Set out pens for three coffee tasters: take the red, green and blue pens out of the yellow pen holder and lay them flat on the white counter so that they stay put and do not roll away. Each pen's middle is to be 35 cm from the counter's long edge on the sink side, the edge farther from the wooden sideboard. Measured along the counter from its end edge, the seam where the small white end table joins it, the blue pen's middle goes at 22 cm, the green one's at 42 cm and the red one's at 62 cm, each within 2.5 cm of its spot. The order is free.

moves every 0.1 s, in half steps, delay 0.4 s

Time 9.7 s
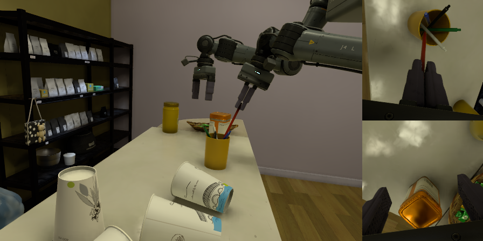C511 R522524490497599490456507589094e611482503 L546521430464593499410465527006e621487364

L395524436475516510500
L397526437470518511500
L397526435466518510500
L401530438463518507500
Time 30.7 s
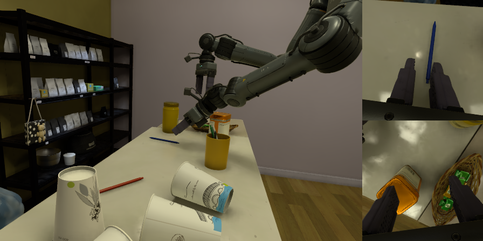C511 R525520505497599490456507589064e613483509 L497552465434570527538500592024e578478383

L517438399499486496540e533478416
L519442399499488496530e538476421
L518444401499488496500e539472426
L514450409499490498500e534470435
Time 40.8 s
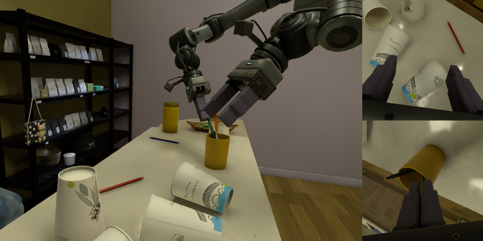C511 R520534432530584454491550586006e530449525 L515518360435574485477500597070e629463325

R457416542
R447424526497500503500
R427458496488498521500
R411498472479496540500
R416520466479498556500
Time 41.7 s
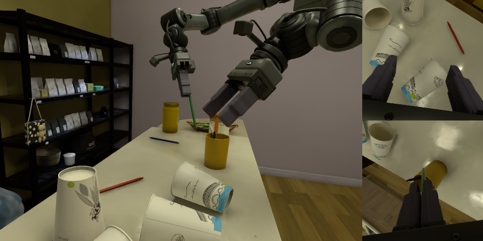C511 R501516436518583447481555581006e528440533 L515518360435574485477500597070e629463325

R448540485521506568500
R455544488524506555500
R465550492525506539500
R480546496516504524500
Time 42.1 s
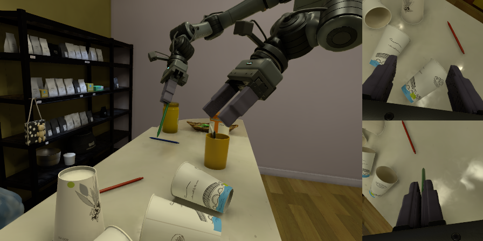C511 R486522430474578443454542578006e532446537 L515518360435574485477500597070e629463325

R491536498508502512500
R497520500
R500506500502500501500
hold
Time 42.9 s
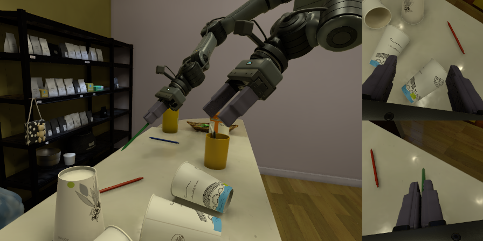C511 R474536428438567460447500585006e533454524 L515518360435574485477500597070e629463325

R518550513
R525552516
R533552520501500498500
R530556520503500497500
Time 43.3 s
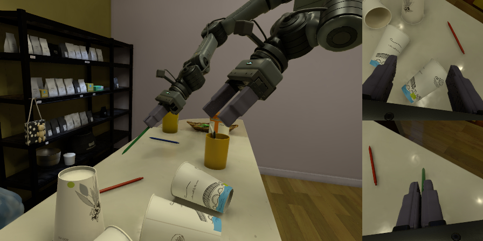C511 R475541428438567460447500585006e534455523 L515518360435574485477500597070e629463325

R524556515503500497500
R517548511503500497500
R512540508
R507532504501500496500
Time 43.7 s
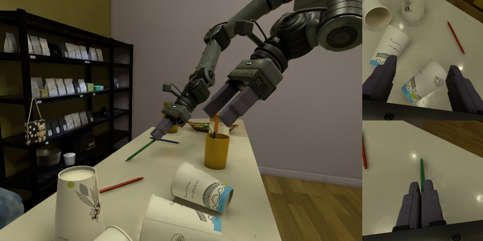C511 R481552432438568461447500585007e537460522 L515518360435574485477500597070e629463325

R505524504500500497517
R502512501501500498500
hold
hold
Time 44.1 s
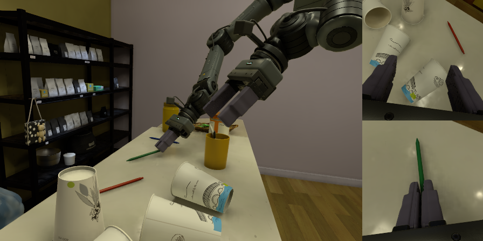C511 R484562434439569461447500585007e541464519 L515518360435574485477500597070e629463325

hold
hold
R500500500
hold
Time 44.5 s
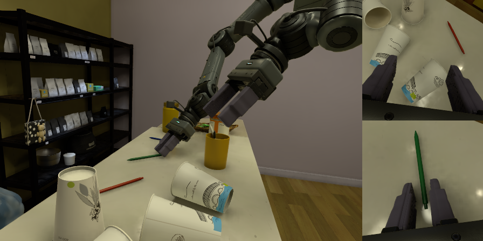C511 R484565434440570462447500585024e542466518 L515518360435574485477500597070e629463325

hold
R500486500
R502470501e486482517
R503450503
R508434506500500500540
R515416510500500500540
R520408514500500500540
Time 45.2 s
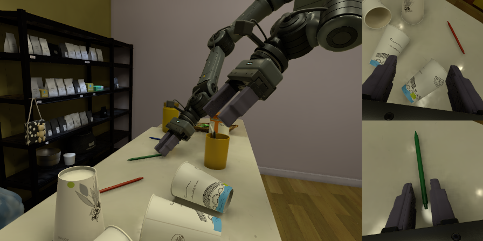C511 R484563434440570462447500585024e541465518 L515518360435574485477500597070e629463325

R521416512500500500540
R518428510500500500540
R512446508
R505464504
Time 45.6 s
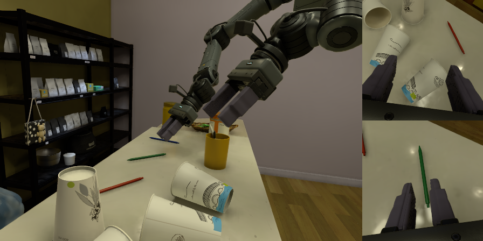C511 R486549435440570462447500585024e537458528 L515518360435574485477500597070e629463325

R503484500
R501496498
R500500500
hold
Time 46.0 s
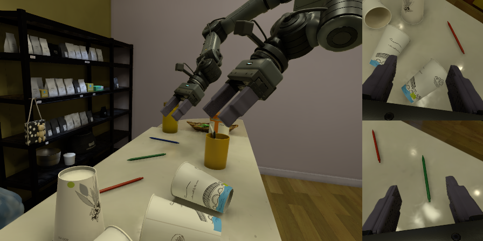C511 R490532438440570462447500585064e536451538 L515518360435574485477500597070e629463325

hold
hold
hold
hold
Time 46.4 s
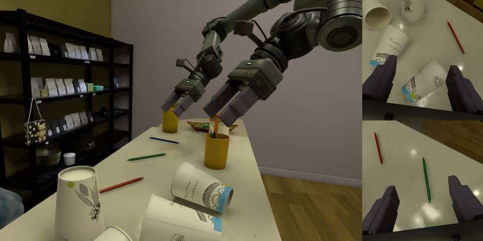C511 R490530438440570462447500585070e536450539 L515518360435574485477500597070e629463325

hold
hold
hold
hold
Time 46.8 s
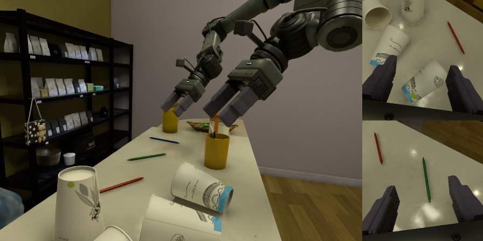C511 R490530438440570462447500585070e536450539 L515518360435574485477500597070e629463325

hold
hold
hold
hold
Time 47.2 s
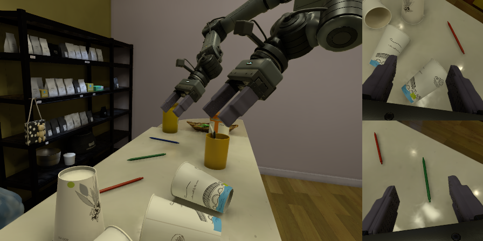C511 R490530438440570462447500585070e536450539 L515518360435574485477500597070e629463325

done
